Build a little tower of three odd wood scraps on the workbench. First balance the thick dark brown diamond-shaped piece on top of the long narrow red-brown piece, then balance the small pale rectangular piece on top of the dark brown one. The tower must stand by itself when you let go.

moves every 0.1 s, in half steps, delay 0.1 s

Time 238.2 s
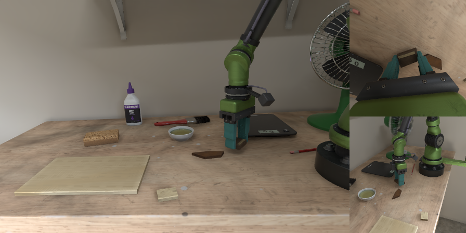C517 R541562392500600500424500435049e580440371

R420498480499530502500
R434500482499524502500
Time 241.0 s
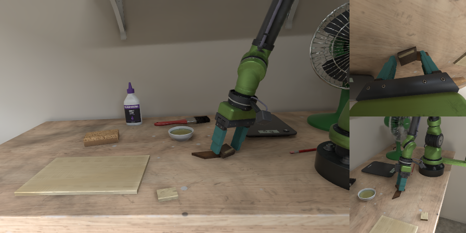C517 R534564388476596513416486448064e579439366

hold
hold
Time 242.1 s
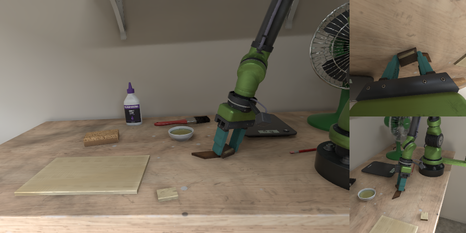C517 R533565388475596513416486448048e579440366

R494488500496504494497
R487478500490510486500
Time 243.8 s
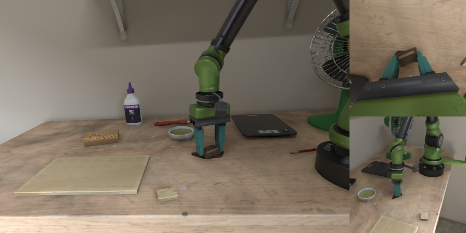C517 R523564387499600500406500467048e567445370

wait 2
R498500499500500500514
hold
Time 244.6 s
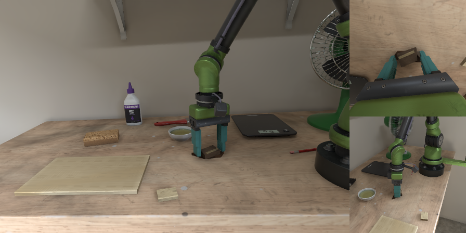C517 R523564387499600500406499467062e567445370

R500488500
R500468500
R489456484500502500500
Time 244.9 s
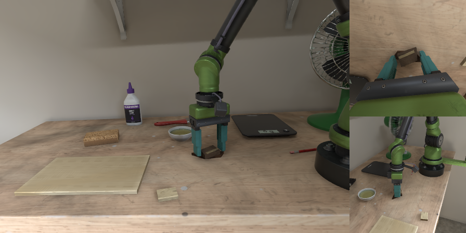C517 R523563387499600500406499467062e568444370

R470460456501504498500
R456476430501506498500
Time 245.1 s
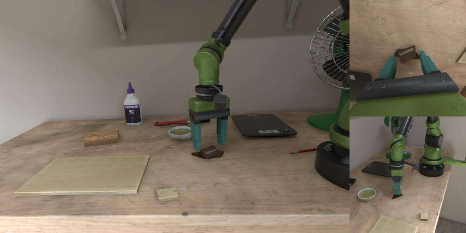C517 R522559386499600500406499467062e571443368

R448492417500508500500
R445502412500508500500
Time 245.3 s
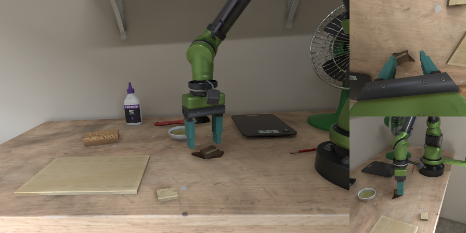C517 R517555379500600501405500469062e570443365

R443506411500508500500
R443506411497510501500
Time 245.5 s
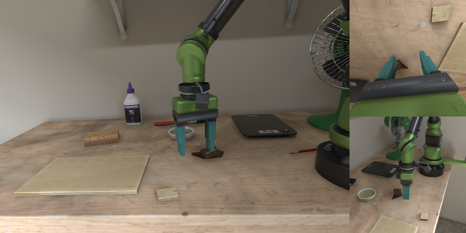C517 R510556367500600501404500473062e564445360

R445506412497510501500
R450504422500506500500
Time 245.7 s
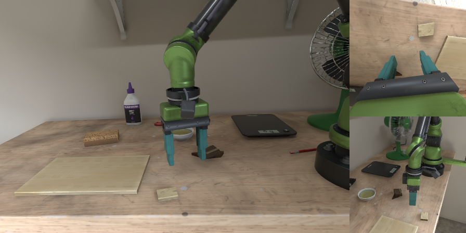C517 R505556360500600500403500476062e562446358

R461504441500504500500
R475502460
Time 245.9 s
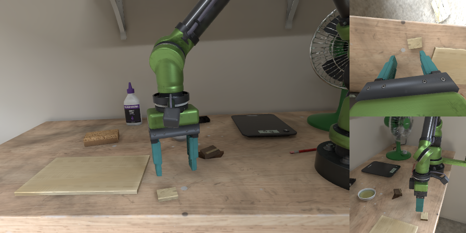C517 R500557351500600500402500478062e558449355

R486500478
hold
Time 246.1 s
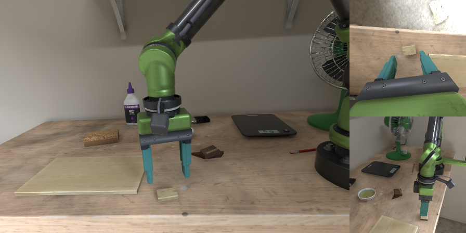C517 R497557347500600500402500480062e556450353

hold
R500502500
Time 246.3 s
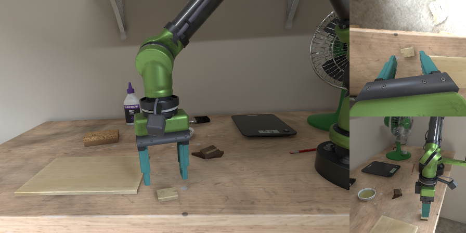C517 R496557346500600500402500480062e556451352

hold
R500500500
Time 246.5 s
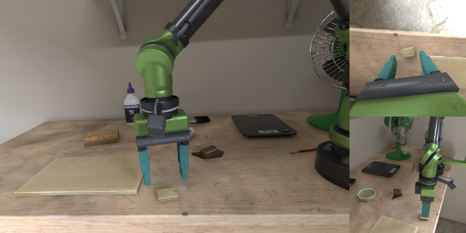C517 R496557346500600500402500479062e556451352

R500510500
R501528503
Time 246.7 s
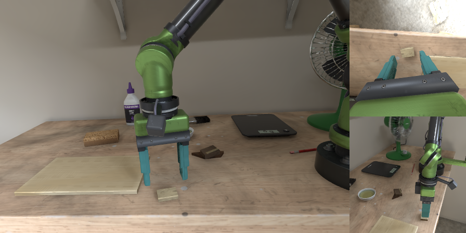C517 R496558345500600500402500479062e556451352

R501540503
R499538502
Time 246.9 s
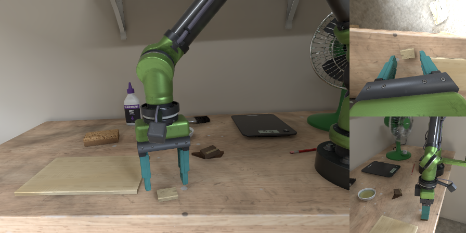C517 R496561346500600500402500479062e555452352

R500530500
R500518500
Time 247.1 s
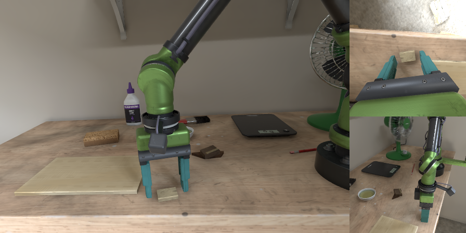C517 R496565346500600500402500479062e552454352

R500510500
hold
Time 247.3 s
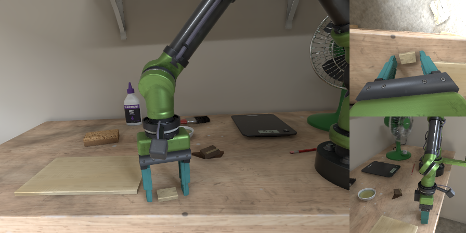C517 R496567346500600500402500479062e551455352

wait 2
R500498500500500500460
R500500500500500500460
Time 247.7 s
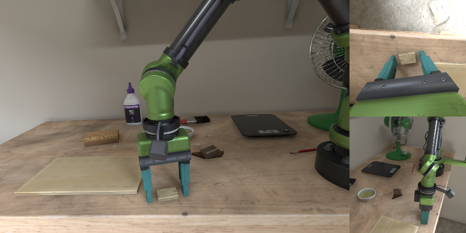C517 R496567346500600500402500479062e551455352

R500500500500500500460
hold
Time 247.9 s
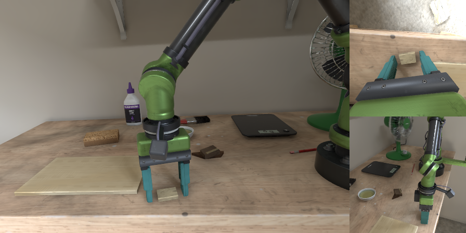C517 R496567346500600500402500479047e551455352

R500500500500500500460
R500500500500500500490
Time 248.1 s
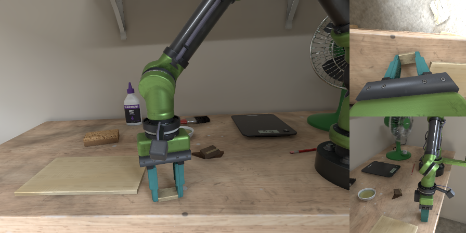C517 R496567346500600500402500479039e551455352

R500488500500500500490
R500466500500500500490
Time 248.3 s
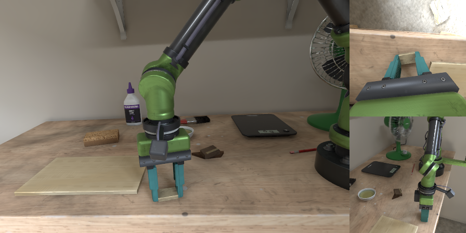C517 R496566346500600500402500479039e551454352

R509454516500496500500
R527454545500490500500
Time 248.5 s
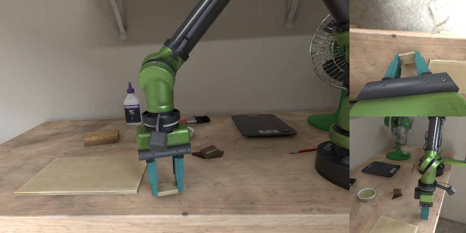C517 R497561347500600500402500478039e555452353

R542468569500482500500
R551484582500476500500
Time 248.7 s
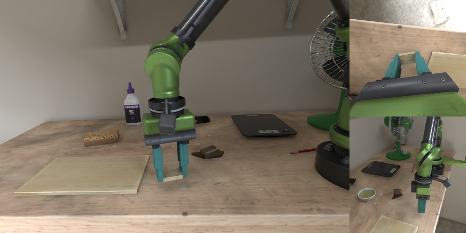C517 R500557352499600500403499474039e557450354

R554496590501474498500
R556498592501474498500
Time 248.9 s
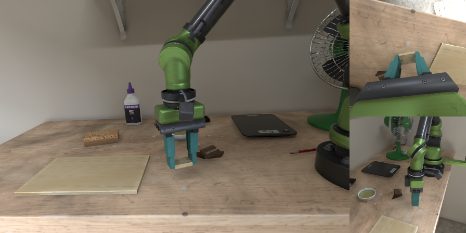C517 R505556361499600500406499465039e562447358

R556498592501474498500
R554498590502474501500
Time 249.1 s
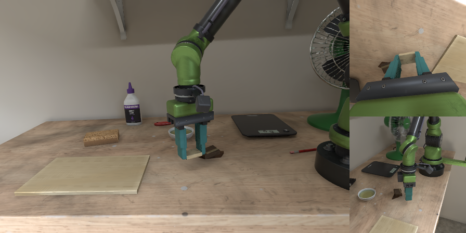C517 R512556371500600499410500456039e566445362

R549500580502478501500
R539500561500484500500
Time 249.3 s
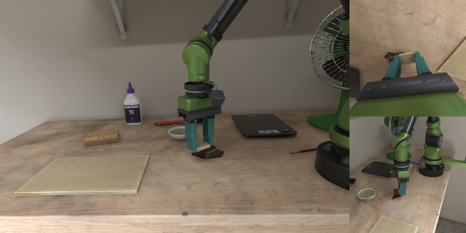C517 R517556381499600500415499448039e569443366

R524498542501492498500
R514500522
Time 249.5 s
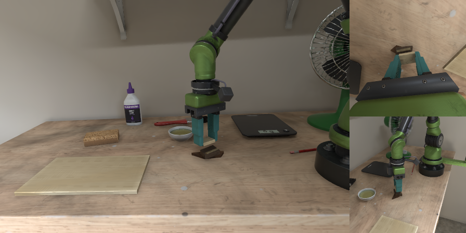C517 R521556387499600500417499444039e572442368

R506500508
R501500503500500500500
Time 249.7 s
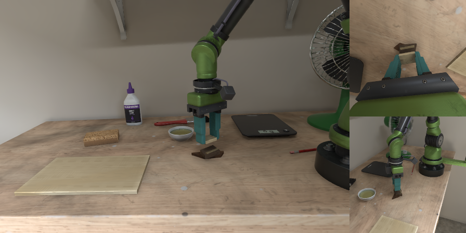C517 R522556389500600500418500443039e572442369

hold
hold
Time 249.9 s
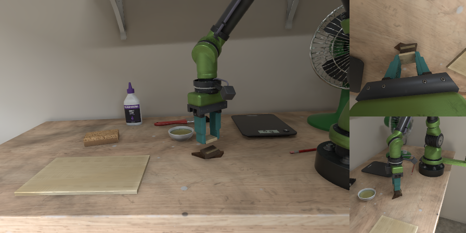C517 R522556389500600500418500443039e572442369

R498514499
R498526499
R500526500
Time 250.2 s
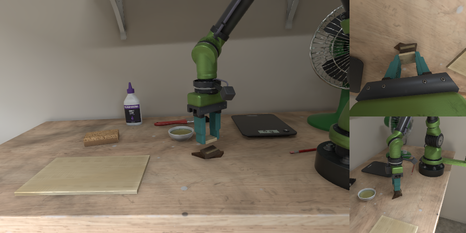C517 R522557389500600500418500443039e571443369

R500520500e490506511
R500514500
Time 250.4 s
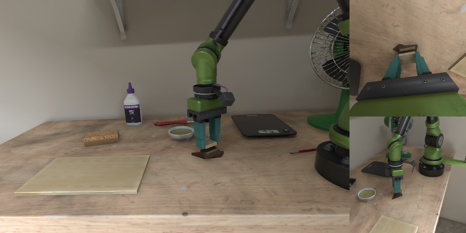C517 R522560389500600500418500443039e569444370

R500506500
R500502500
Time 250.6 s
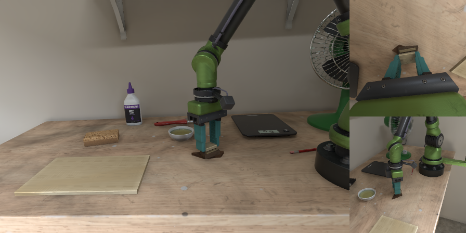C517 R522562389500600500418500443039e568444371

hold
hold
R500500500500500500522
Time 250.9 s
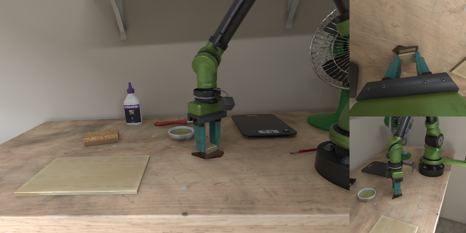C517 R522562389500600500418500443039e568444371

hold
hold
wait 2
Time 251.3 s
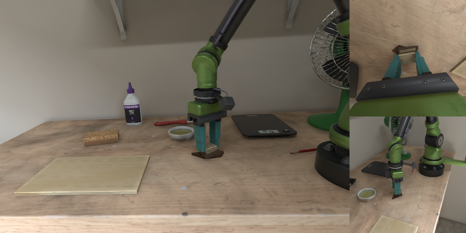C517 R522562389500600500418500443046e568444371

hold
R500496500
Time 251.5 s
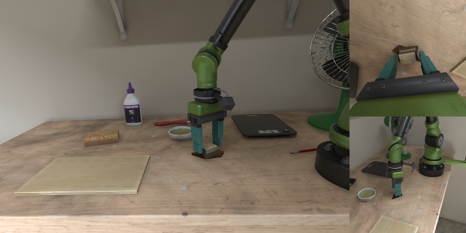C517 R522562389500600500418500443061e568444371

R500480500
R500458500
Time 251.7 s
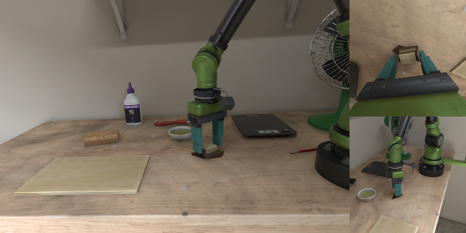C517 R522562389500600500418500443061e569444371

R500434500
R500420500
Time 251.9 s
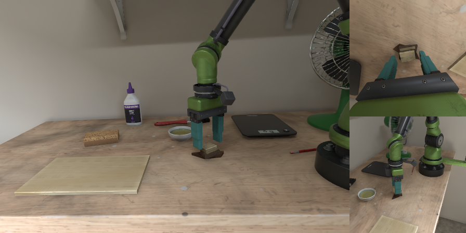C517 R522557389500600500418500443061e572443370

R500424500
R500440500
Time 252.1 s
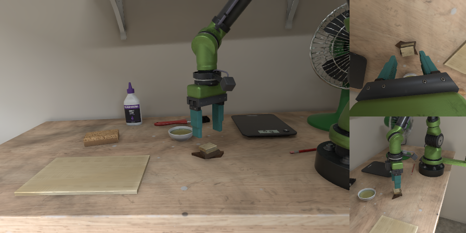C517 R522549389500600500418500443061e577440368

R500462500
R500482500
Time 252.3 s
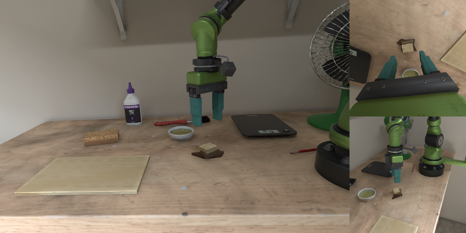C517 R522541389500600500418500443061e582438366

R500494500
hold
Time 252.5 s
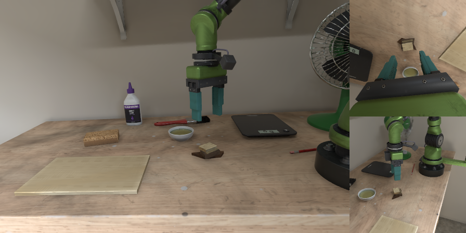C517 R522540389500600500418500443061e582438366

hold
hold
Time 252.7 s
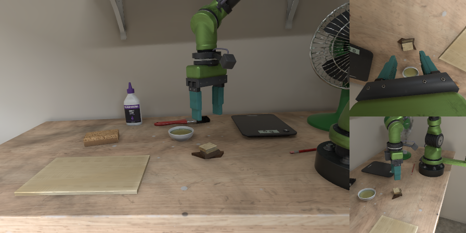C517 R522539389500600500418500443061e583438366

hold
hold
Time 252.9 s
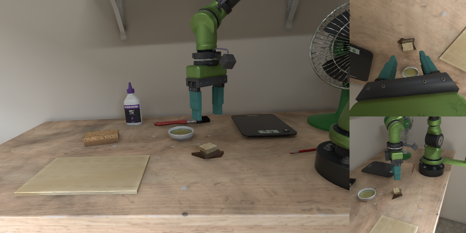C517 R522539389500600500418500443061e582438366

hold
hold
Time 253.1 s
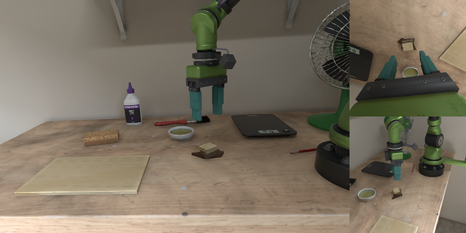C517 R522539389500600500418500443061e582438366

hold
hold
